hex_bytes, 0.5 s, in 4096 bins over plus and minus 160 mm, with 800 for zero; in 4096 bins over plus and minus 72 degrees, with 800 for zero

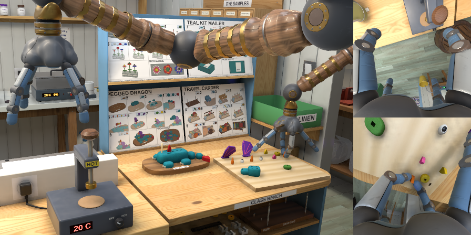R 525 590 1652, 0 100 -1, -7 1 100, 14, tips 0 -17 179, 145 0 158, 0 17 179, -146 0 158. L -299 232 910, 0 100 0, 54 0 84, 195, tips 0 110 179, 110 0 179, 0 -110 179, -110 0 179. Base. Camera 1490, 1 26 97, 100 -4 0

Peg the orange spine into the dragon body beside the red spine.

80180181D800800800FFF8008277FB7E980080A8007D97F7800800800800800800800800800000800800800800800800800800800800800800800800800
